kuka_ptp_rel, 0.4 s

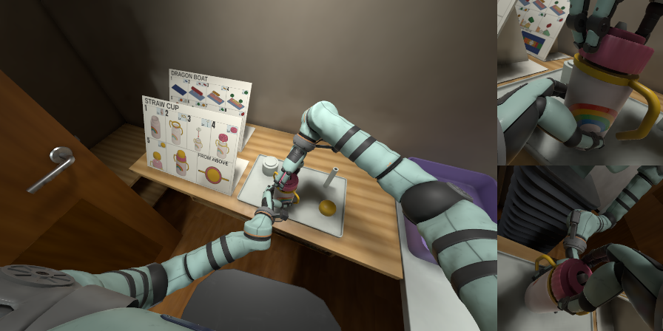R joints 71 24 -51 69 141 -120 -47, 463 -21 139, 0 0 -100, -81 58 0, 61, tips 13 6 104, 18 79 106, 4 80 105. L joints 14 11 -49 103 -25 -63 149, 458 -16 35, 56 -67 -49, -77 -64 0, 64, tips 13 -2 105, 18 -79 106, 4 -79 105. Torso joints 241. Base. Head 14 44. Camera 138 19 599, 60 17 -78, 23 -97 -3

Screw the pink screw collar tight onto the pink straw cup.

R: PTP_REL {A1 -6.95, A2 4.74, A3 4.76, A4 12.23, A5 -13.90, A6 15.46, A7 14.42}
R: GRIP(45.6)
R: SET_thumb({thumb_x 0.5, thumb_y 2.6, thumb_z -1.5})
R: SET_index({index_x -0.2, index_y -3.1, index_z -1.4})
R: SET_middle({middle_x -0.1, middle_y -1.7, middle_z -0.4})
L: PTP_REL {A1 -0.02, A2 -0.01, A3 -0.03, A4 -0.10, A5 -0.09, A6 0.06, A7 0.07}
L: GRIP(49.2)
